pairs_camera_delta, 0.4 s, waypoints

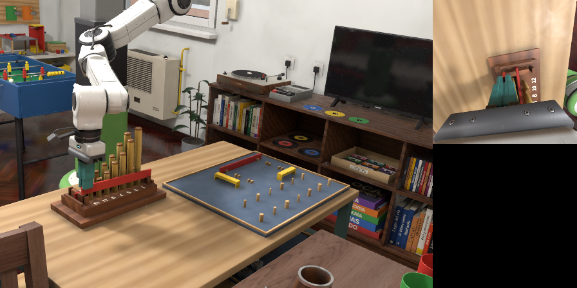R -345 104 1269, -11 95 30, -74 -28 61, 5. Base. Camera 658, 8 -94 -33

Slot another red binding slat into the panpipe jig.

position x=-1 y=+17 z=+6 grip=-5
